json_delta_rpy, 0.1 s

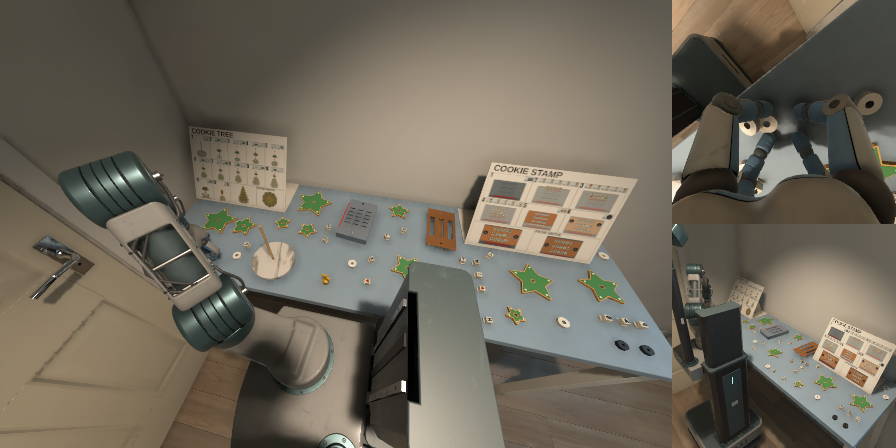R 507 -227 16, 0 0 -100, 15 -99 0, 43, tips 0 -33 156, 29 0 155, 0 29 155, -31 0 155. Base. Head -78 50. Camera -44 88 703, 14 -63 -77, -98 -21 0

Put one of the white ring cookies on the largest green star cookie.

{"arm": {"grip": 0.24}}
